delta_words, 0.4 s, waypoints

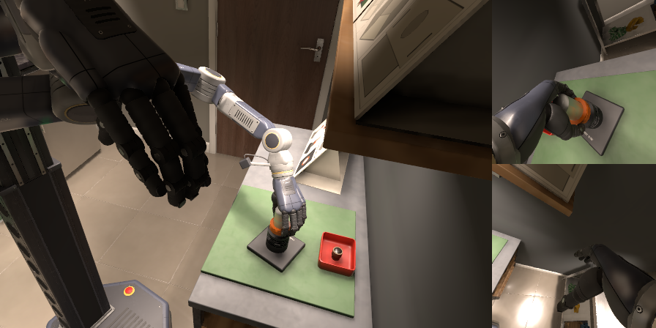R -81 171 243, 0 100 0, 84 0 -54, 96, tips 15 -12 123, 21 106 124, 4 106 125, -13 107 122, -28 104 102. L 138 654 623, 1 100 1, -33 0 94, 53, tips 14 -14 124, 21 -82 125, 4 -81 125, -12 -74 122, -27 -77 109. Base. Camera 1592, 4 59 81, 100 -6 0

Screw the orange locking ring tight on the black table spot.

R right 0 tipaway 0 L left 3 down 1 near 1 cw 44 tipleft 1 close 15t501490499i500507500m500506499r500500500l500500500 B500500500
